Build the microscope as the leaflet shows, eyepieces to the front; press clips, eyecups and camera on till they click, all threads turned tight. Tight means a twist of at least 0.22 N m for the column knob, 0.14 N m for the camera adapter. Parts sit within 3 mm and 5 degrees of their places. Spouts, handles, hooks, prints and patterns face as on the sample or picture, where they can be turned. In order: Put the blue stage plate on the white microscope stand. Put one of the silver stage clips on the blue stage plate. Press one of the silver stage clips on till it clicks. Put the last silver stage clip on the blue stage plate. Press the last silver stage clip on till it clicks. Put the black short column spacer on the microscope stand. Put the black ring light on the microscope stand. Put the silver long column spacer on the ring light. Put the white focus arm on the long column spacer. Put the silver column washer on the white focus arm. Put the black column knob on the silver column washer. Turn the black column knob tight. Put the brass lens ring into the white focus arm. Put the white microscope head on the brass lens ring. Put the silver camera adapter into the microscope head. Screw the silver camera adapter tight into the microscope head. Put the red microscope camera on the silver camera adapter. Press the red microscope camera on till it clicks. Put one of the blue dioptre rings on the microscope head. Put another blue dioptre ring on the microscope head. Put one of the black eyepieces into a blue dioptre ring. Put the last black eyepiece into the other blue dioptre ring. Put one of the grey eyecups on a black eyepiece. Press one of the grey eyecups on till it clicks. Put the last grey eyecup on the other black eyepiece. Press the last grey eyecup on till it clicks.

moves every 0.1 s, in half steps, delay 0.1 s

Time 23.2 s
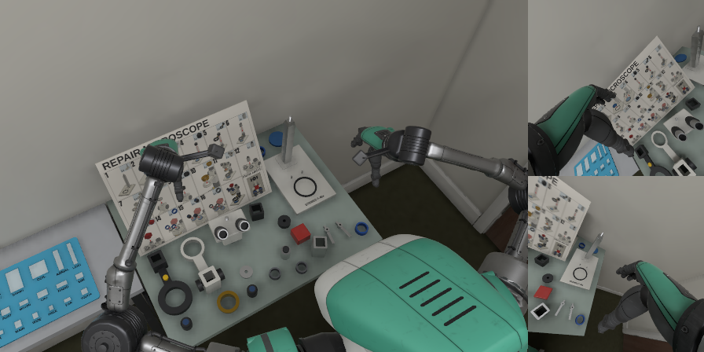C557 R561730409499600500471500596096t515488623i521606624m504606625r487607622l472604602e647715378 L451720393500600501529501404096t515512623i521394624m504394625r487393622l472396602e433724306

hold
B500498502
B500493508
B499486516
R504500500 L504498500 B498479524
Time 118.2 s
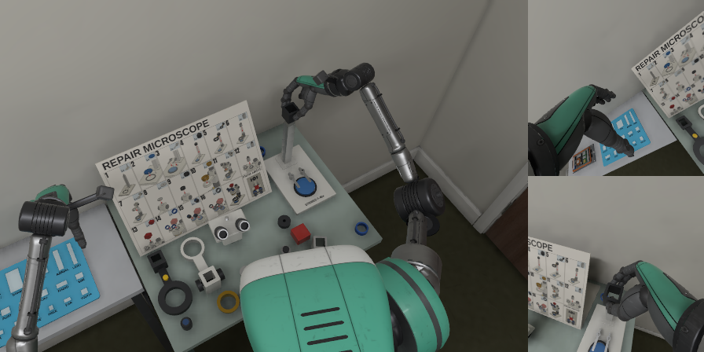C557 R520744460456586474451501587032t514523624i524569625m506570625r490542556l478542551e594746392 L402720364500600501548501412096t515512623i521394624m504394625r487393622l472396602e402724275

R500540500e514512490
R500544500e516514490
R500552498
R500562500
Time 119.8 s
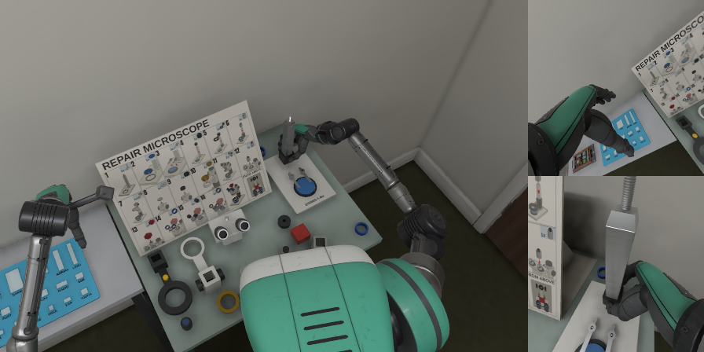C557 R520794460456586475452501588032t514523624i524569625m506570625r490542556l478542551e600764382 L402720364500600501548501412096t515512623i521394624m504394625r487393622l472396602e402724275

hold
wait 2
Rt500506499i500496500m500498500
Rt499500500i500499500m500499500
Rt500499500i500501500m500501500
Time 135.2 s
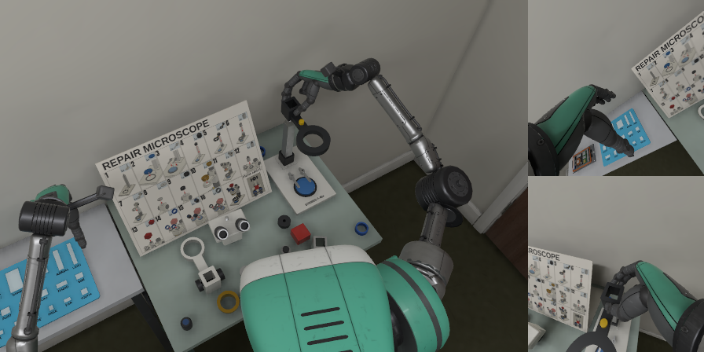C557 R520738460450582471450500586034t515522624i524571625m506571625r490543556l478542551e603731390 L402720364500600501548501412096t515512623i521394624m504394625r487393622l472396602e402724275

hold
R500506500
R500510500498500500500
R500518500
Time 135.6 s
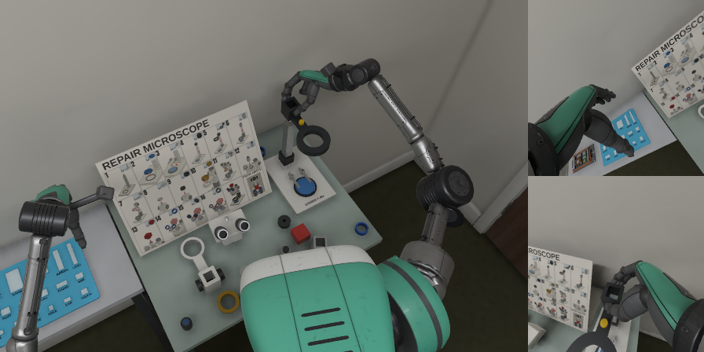C557 R519738460450582471450500586034t515522624i524571625m506571625r490543556l478542551e603730390 L402720364500600501548501412096t515512623i521394624m504394625r487393622l472396602e402723275

R502524500498498500500
R502530500
R500534500498500500500
R500540498
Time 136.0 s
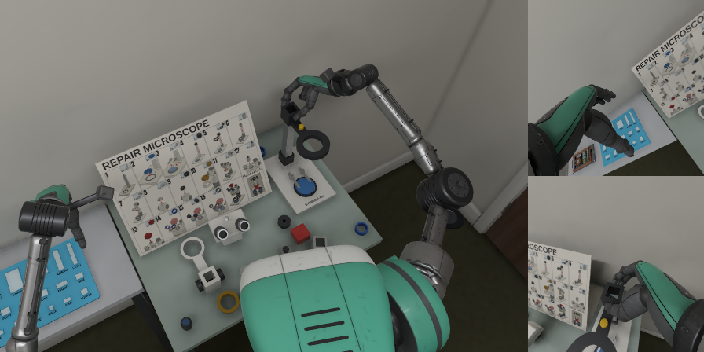C557 R520744460450581470449501586034t515522624i524571625m506571625r490543556l478542551e604732389 L402720364500600501548501412096t515512623i521394624m504394625r487393622l472396602e402723275

R502544498
R502550500
R500556498
R500564498
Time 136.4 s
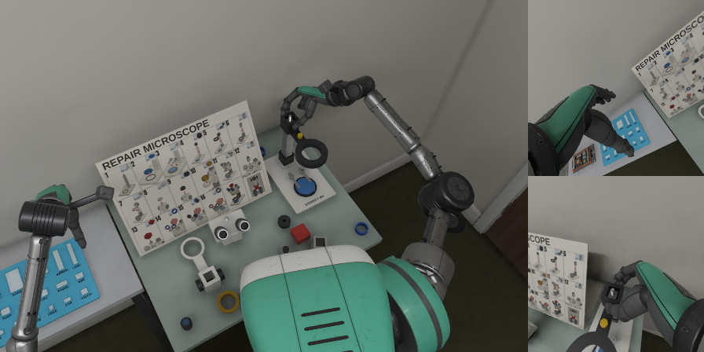C557 R520754460450581469449501586034t515522624i524571625m506571625r490543556l478542551e606735388 L402720364500600501548501412096t515512623i521394624m504394625r487393622l472396602e402723275

R500570498
R502572498e507516493
R502570500e505514495
R502566498
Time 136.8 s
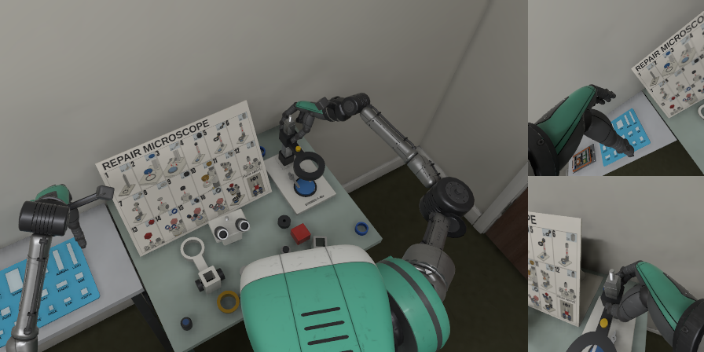C557 R520769460450581469449501586034t515522624i524571625m506571625r490543556l478542551e607739387 L402720364500600501548501412096t515512623i521394624m504394625r487393622l472396602e402723275

R500562498
R500550498
R502536498
R502520498
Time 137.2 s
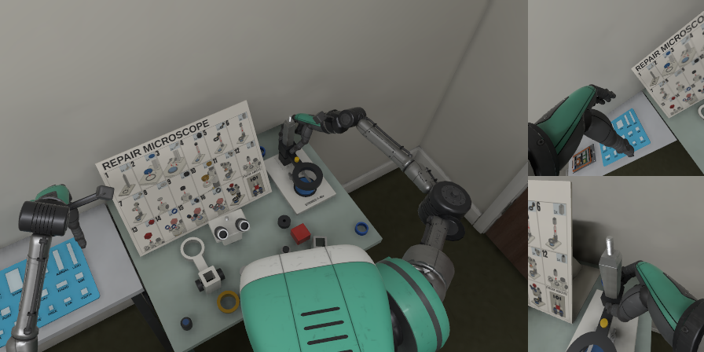C557 R520781460450581469449501586034t515522624i524571625m506571625r490543556l478542551e607743386 L402720364500600501548501412096t515512623i521394624m504394625r487393622l472396602e402724275

R500510498
hold
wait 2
R500500498500500500500t501516496i499491498m500493498
Rt501500500i500499500m500499500
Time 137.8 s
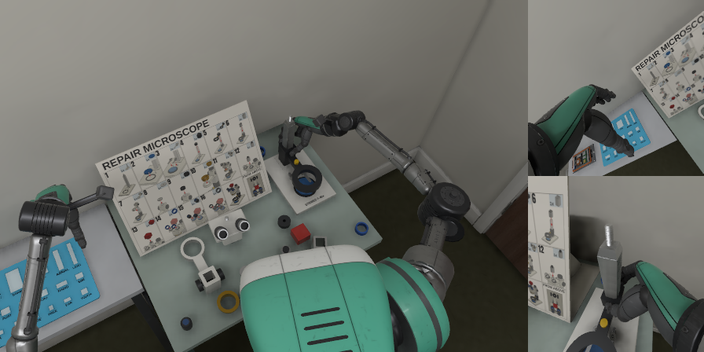C557 R520784460450581470449501586034t515522624i524571625m506571625r490543556l478542551e607744386 L402720364500600501548501412096t515512623i521394624m504394625r487393622l472396602e402724275

Rt500499500i500501500m500501500
Rt500499500i500502500m500501500
Rt500499500i500502500m500502500
Rt500498500i500502500m500502500
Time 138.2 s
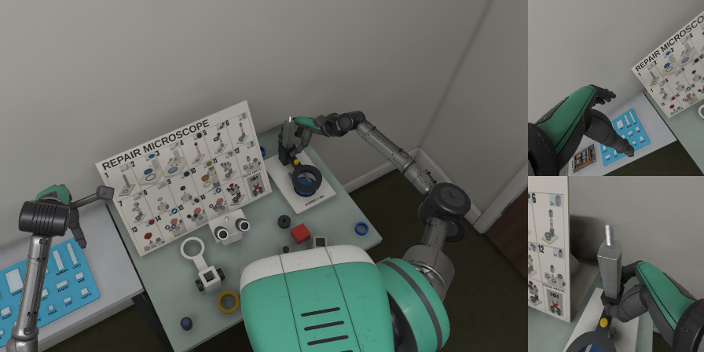C557 R520784460450581470449501586039t515520624i524574626m506573625r490543556l478542551e607744386 L402720364500600501548501412096t515512623i521394624m504394625r487393622l472396602e402724275

Rt500493500i500507500m500508500r500498504l500499503
Rt500494500i500506500
Rt500496500i500503500m500504500r500498507l501498506
Rm500499500l500499504
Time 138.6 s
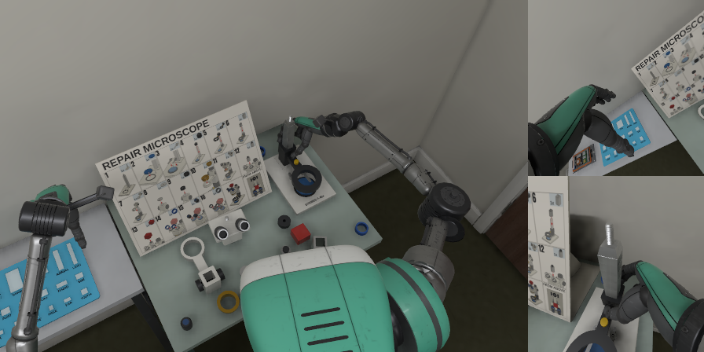C557 R520784460450581470449501586050t515515624i524579626m506580625r490541559l478541553e607744386 L402720364500600501548501412096t515512623i521394624m504394625r487393622l472396602e402724275

Rr500500504l500500503
Rm500499500r500500502l500500502
Rr500500502
Rt500501500r500500502
Rl500500501
R502498500
R506496501
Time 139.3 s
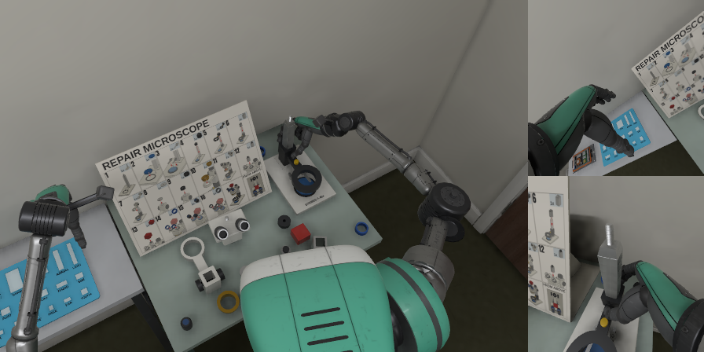C557 R520784460450581470449501586050t515514624i524579626m506579625r490541565l478540558e607744386 L402720364500600501548501412096t515512623i521394624m504394625r487393622l472396602e402724275

R510488504
R515476507l501499501
R522464512500498500500
R534454514500494500500
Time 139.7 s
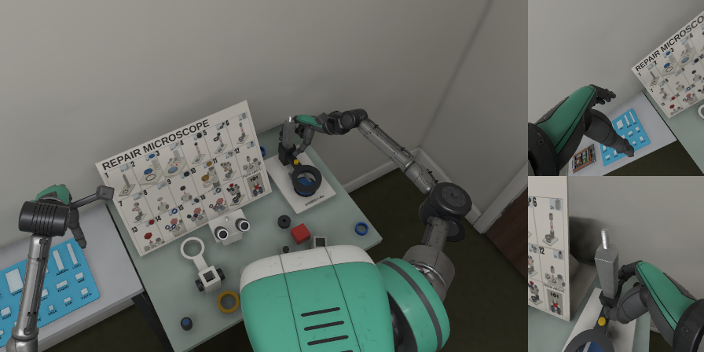C557 R521782461450581470449501586050t515514624i524579626m506579625r490541566l478540559e608744386 L402720364500600501548501412096t515512623i521394624m504394625r487393622l472396602e402724275

R540460505500486500500t500503500i500498500m500498500
R540478490498474500500t500512499i499494499m500494499r500500498l500500498
R536494480500466500500t500504500i500497500m500498500r500499500l500500499
R536498476500462500500t500499500i500501500l500500501
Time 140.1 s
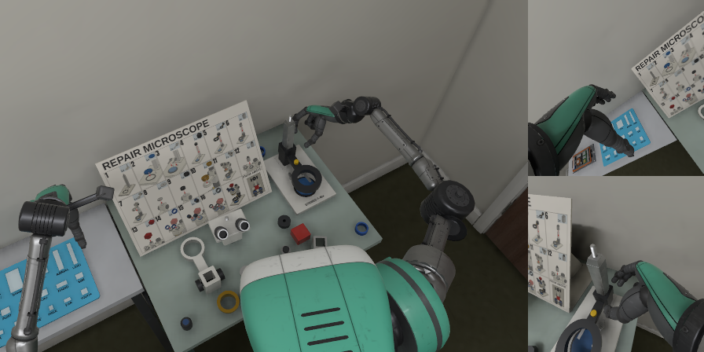C557 R528774462453581466443501582047t515516624i524578626m506578625r490541566l479539560e608742386 L402720364500600501548501412096t515512623i521394624m504394625r487393622l472396602e402724275

R539500474500462500500i500502500r500500501l500500501
R537498472500462500500t500496500
R537500472500462500500
R537498472498462500500e484492510
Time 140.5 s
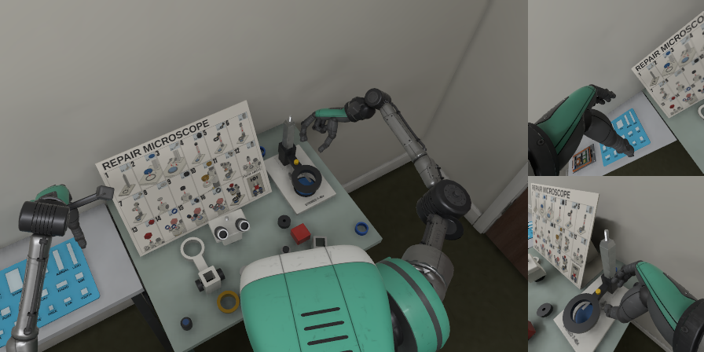C557 R538774455465581453421501561045t515517624i523577625m506577625r490540566l479539560e606742387 L402720364500600501548501412096t515512623i521394624m504394625r487393622l472396602e402724275

R533498471498462500500e484490510
R530500468500462500500
R524502463500462500500
R521500461498462500500
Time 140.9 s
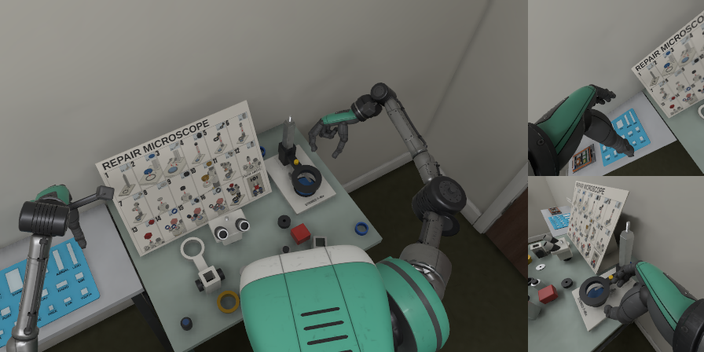C557 R546774448479581446407501537046t515516624i523577625m506577625r490540566l479539560e603741389 L402721364500600501548501412096t515512623i521394624m504394625r487393622l472396602e402724275

R517502458498462500500
R511502455500460500500
R508502453500460500500
R506504450500462500500
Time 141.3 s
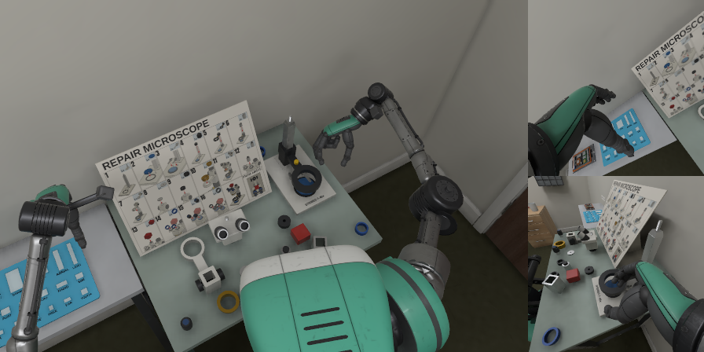C557 R550775439495581442400501509046t515516624i523577625m506577625r490540566l479539560e602741389 L402720364500600501548501412096t515512623i521394624m504394625r487393622l472396602e402724275

R504504450498462500500
R504502450498462500500
R506502450500462500500
R506504448500462502500
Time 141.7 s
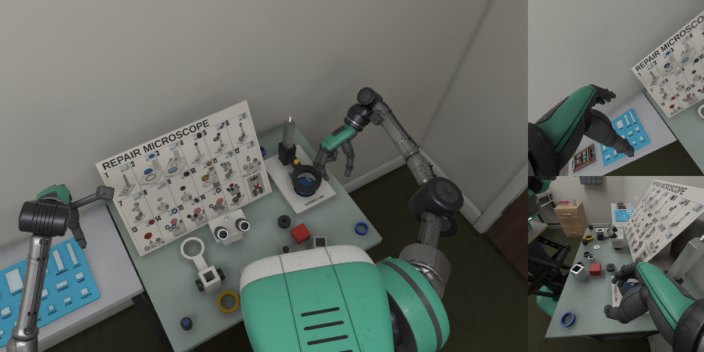C557 R552776429512581443402501480046t515516624i523577625m506577625r490540566l479539560e603743389 L402720364500600501548501412096t515512623i521394624m504394625r487393622l472396602e402724275

R506504450498464502500e509498495
R506502450498464500500e509496495
R506502448500462500500e511490496
R504504448500462500500e513484496
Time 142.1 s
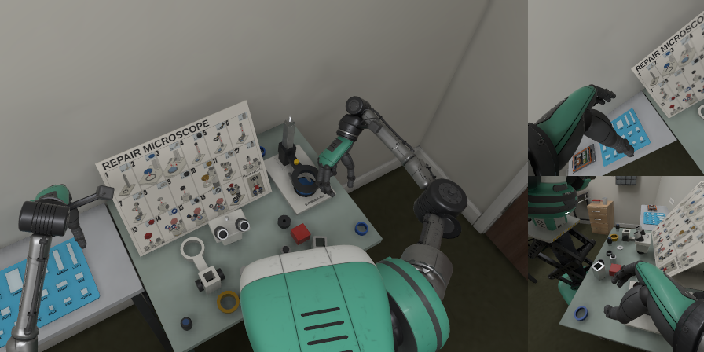C557 R554776418527581448411500454046t515516624i523577625m506577625r490540566l479539560e605743388 L402720364500600501548501412096t515512623i521394624m504394625r487393622l472396602e402724275

R504502450500462500500e512476498
R504504450498462500500e508476499
R500502451498464502500e504478501
R494500452500464502500e497480504
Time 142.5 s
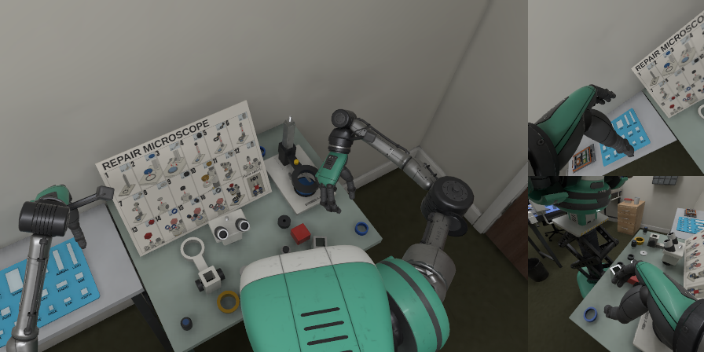C557 R555778408541581458428500430046t515516624i523577625m506577625r490540566l479539560e607738387 L402721364500600501548501412096t515512623i521394624m504394625r487393622l472396602e402724275

R487502455500462500500e489482508
R479502458500462500500e480482513
R472500459500464500500e473484516
R468498462500464500500e467486517
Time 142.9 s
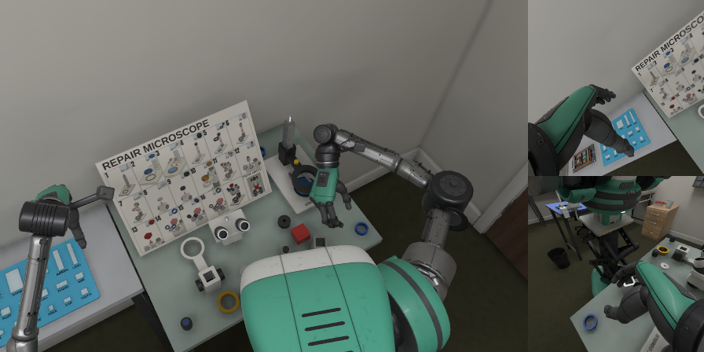C557 R554778400549582470447500415046t515516624i523577625m506577625r490540566l479539560e605734389 L402720364500600501548501412096t515512623i521394624m504394625r487393622l472396602e402724275

R463498464498462502500e461488518
R461500463498462502500e454486519
R463500464500464500500e455488517
R467500466500468500500e455490515
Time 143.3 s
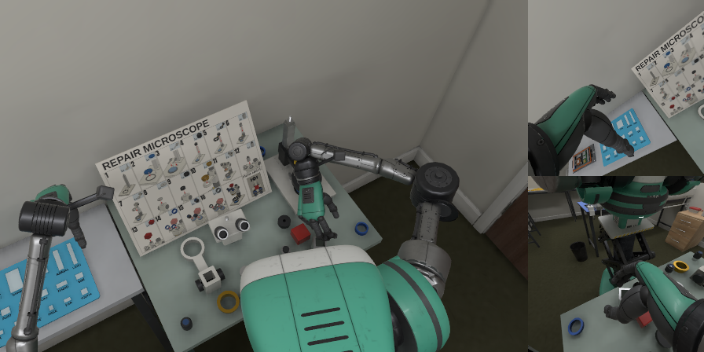C557 R546778391556582486477499403046t515516624i523577625m506577625r490540566l479539560e597731392 L402720364500600501548501412096t515512623i521394624m504394625r487393622l472396602e402724275

R472508473500474502500e460490512
R481522483500482502500e470490507
R489524490500490500500e479490505
R497520495500496500500e489490502
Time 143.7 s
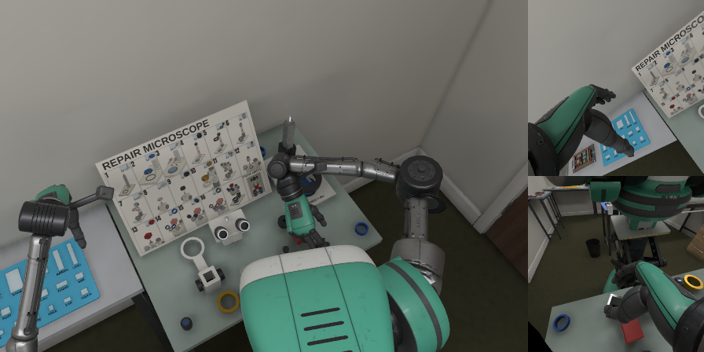C557 R540780386557582498496500400046t515516624i523577625m506577625r490540566l479539560e589729395 L402720364500600501548501412096t515512623i521394624m504394625r487393622l472396602e402723275

R500510500e496492501
hold
hold
hold
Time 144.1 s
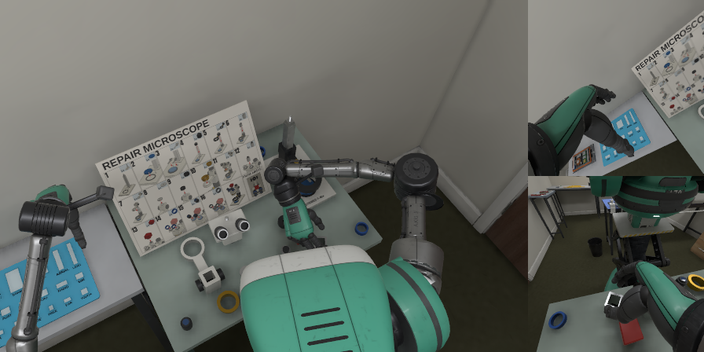C557 R539783385557582499498499400046t515516624i523577625m506577625r490540566l479539560e587728395 L402720364500600501548501412096t515512623i521394624m504394625r487393622l472396602e402724275

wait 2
R500504500
R500508500
R498516500
R498524500
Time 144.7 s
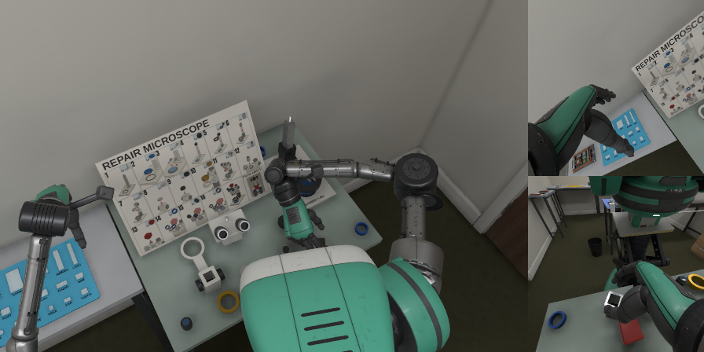C557 R539784385557582499498500400046t515516624i523577625m506577625r490540566l479539560e587728395 L402720364500600501548501412096t515512623i521394624m504394625r487393622l472396602e402724275

R498530500
R500534502
R500530500
R500524498
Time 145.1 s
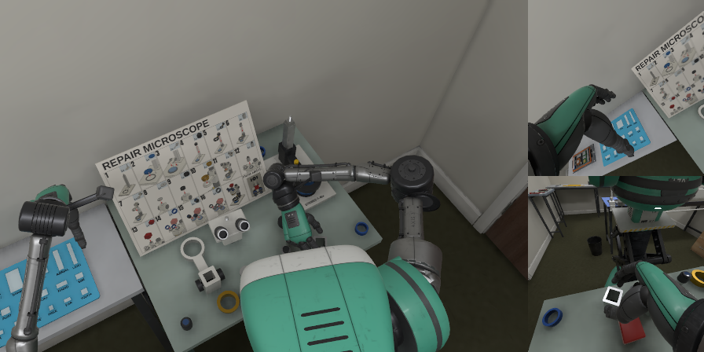C557 R539790386558582498498499400046t515516624i523577625m506577625r490540566l479539560e586731396 L402720364500600501548501412096t515512623i521394624m504394625r487393622l472396602e402724275

R500516500
R500510500
hold
hold
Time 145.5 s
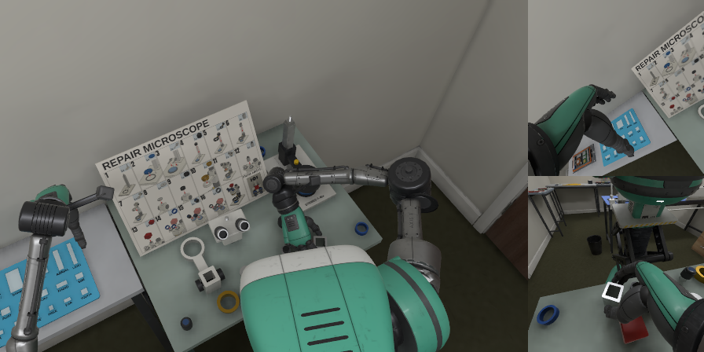C557 R539794386557582498498499400046t515516624i523577625m506577625r490540566l479539560e585732396 L402720364500600501548501412096t515512623i521394624m504394625r487393622l472396602e402724275

Rt500503500i500498500m500497500
Rt500505500i500496500m500495500
Rt500505500i500496500m500495500
Rt500504500i500496500m500495500
Rt500504500i500496500m500495500
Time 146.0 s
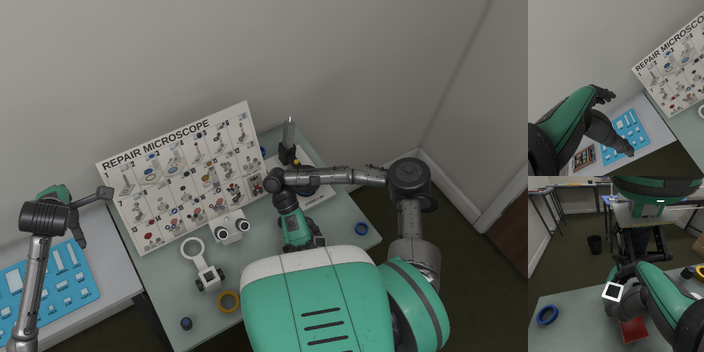C557 R539794386557582499498500400038t515520624i523573625m506573625r490540566l479539560e585733396 L402720364500600501548501412096t515512623i521394624m504394625r487393622l472396602e402724275

Ri500496500m500495500
Rt500499500i500496500m500500499
Rt500501500i501500500m500499499
Rt500507499i500499500m500496499r500500499l500500499
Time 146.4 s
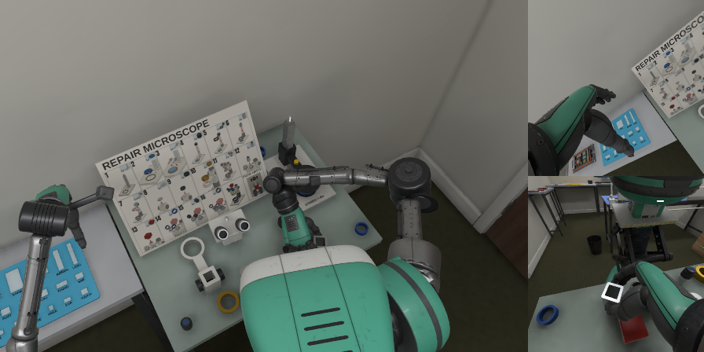C557 R539794386557582499498500400034t515520624i523570625m506570625r490540566l479539560e585732396 L402720364500600501548501412096t515512623i521394624m504394625r487393622l472396602e402724275

Rt501514498i500496499m500493499r500500497l501500497
Rt501516497i499494499m500492498
Rt501514497r500500497l501501497
Rt501515496i499492498m499491497r500500497l501500497
hold
Rr500500497l500500498
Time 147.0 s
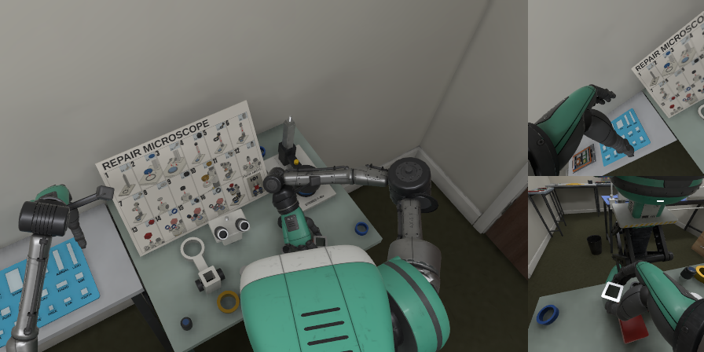C557 R539794386557582499498500400031t516523624i524570625m507569626r490540562l479539556e585732396 L402720364500600501548501412096t515512623i521394624m504394625r487393622l472396602e402724275

hold
R500496500i499494499r499500497l500501498
R500490498
R500478498
R500468502500502500500t500515497i500493498r500501499l500501499
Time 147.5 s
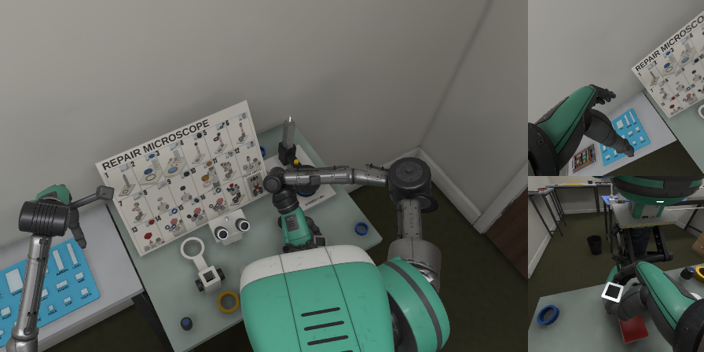C557 R539793386557582499498500400031t516523624i523569625m506569625r490540558l479540553e585732396 L402720364500600501548501412096t515512623i521394624m504394625r487393622l472396602e402724275

R498462510500510500500e508480499
R499460518500520500500
R497462528500528500500i499494499r500501499l500501499
R497462532500534500500
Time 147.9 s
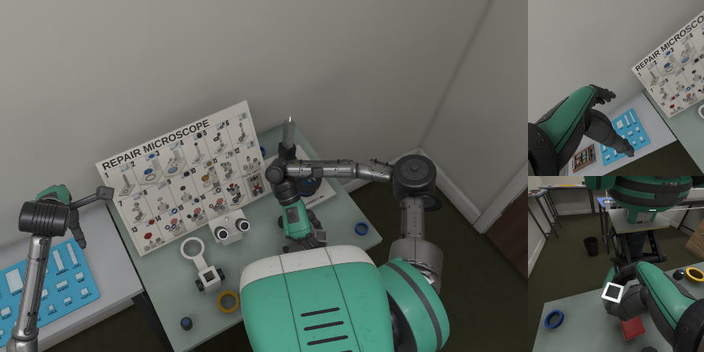C557 R538786387557582494491500400031t515522624i524569625m506568625r490541557l479541552e587729395 L402721364500600501548501412096t515512623i521394624m504394625r487393622l472396602e402724275

R498462534498536500500
R498462534500536500500t502515497r500502499
R496462534500538500500
R496462536500538500500e515484494
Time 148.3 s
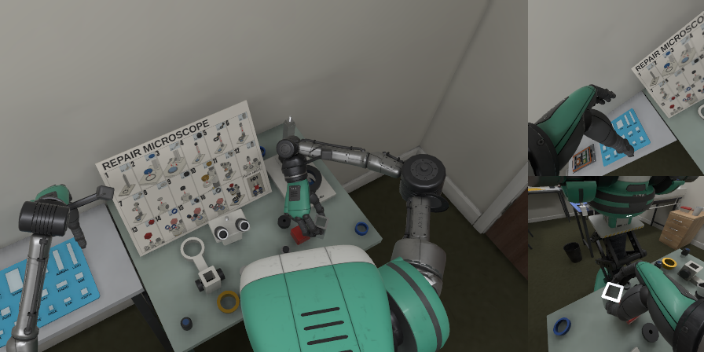C557 R538778394553582480466499406031t515522624i523569625m506569625r490542556l478542551e591727394 L402720364500600501548501412096t515512623i521394624m504394625r487393622l472396602e402724275

R498462536500536500500
R498460534500536498500
R499462532500538498500
R498462534500538500500
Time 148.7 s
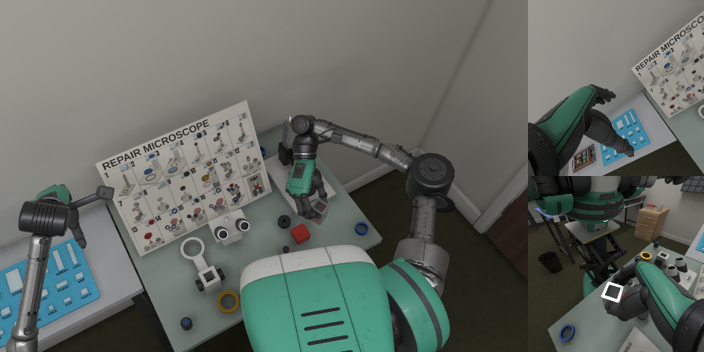C557 R537770401546582465441499419031t516523624i523569625m506568625r490543556l478542551e594725393 L402720364500600501548501412096t515512623i521394624m504394625r487393622l472396602e402724275

R498462534500536500500
R498460534500536500500
R499460532500536500500
R499462532500538500500e518486491
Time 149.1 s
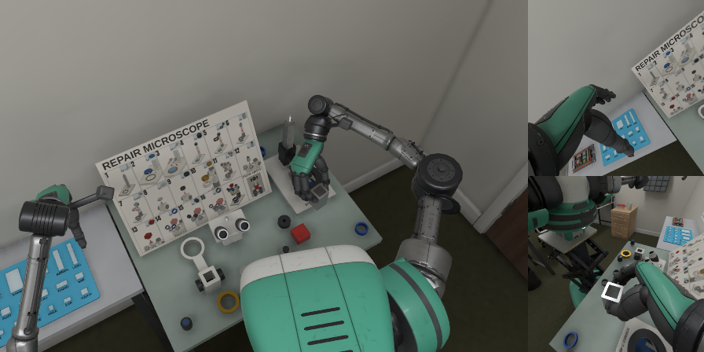C557 R536762408535582454421499439031t516523624i523569625m506568625r490543556l478542551e597723392 L402720364500600501548501412096t515512623i521394624m504394625r487393622l472396602e402724275

R498462534500538500500e513484494
R498462534500536500500
R498464534500536500500
R496466534500538500500
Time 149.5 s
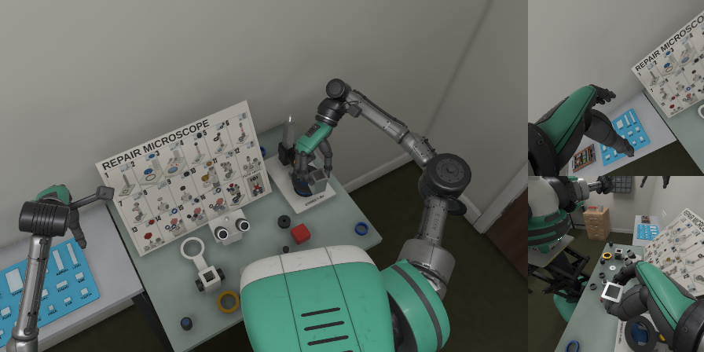C557 R535754415521581446407499463031t516523624i523569625m506568625r490543556l478542551e600721391 L402721364500600501548501412096t515512623i521394624m504394625r487393622l472396602e402724275

R494468536500538500500
R494470537500536498500
R492474539502536498500t500515496
R489476541502538500500
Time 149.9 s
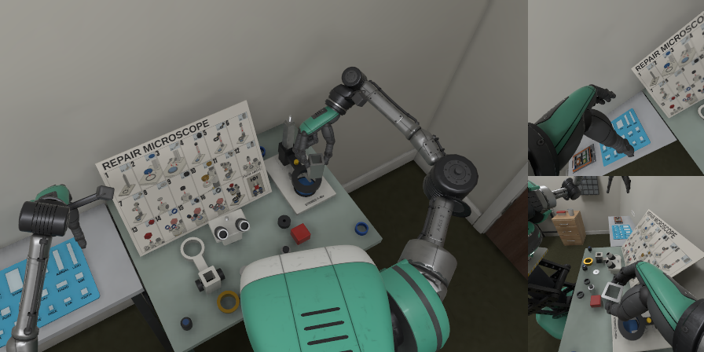C557 R533747423505581442401499490031t516523624i523569625m506568625r490543556l478542551e603719389 L402720364500600501548501412096t515512623i521394624m504394625r487393622l472396602e402724275

R489476541500538500500e507488495
R489478541500538500500e507490495
R487478540500536500500e505490495
R489480541500536500500
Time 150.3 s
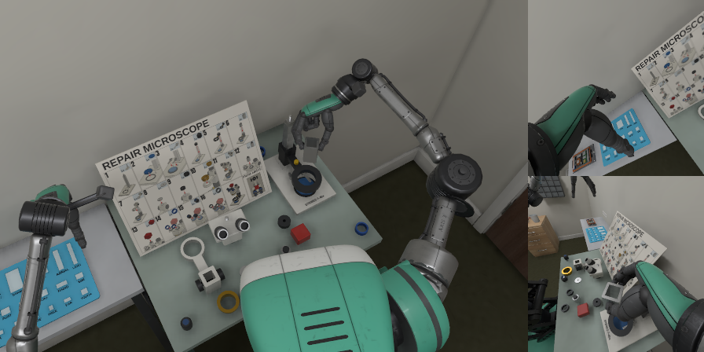C557 R530742432489581443402499518031t515523624i523569625m506569625r490543556l478542551e604718388 L402720364500600501548501412096t515512623i521394624m504394625r487393622l472396602e402724275

R487478540502538500500
R488478538502538500500
R488478538500538500500
R487478540500538500500
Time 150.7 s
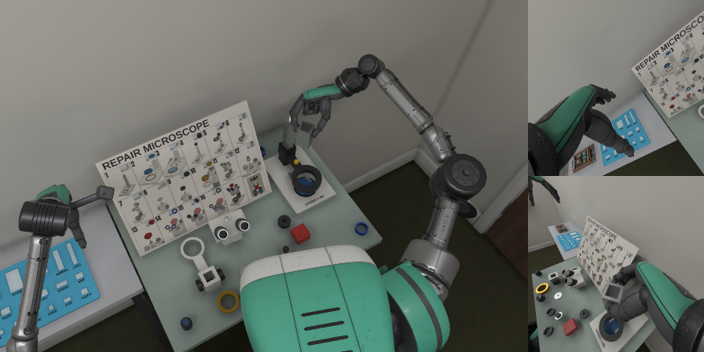C557 R527738441474581448410499544031t515523624i523569625m506569625r490543556l478542551e605716388 L402720364500600501548501412096t515512623i521394624m504394625r487393622l472396602e402724275

R487478540500538500500
R488478538500536500500
R488478538502536500500e501482494
R488478538502536500500
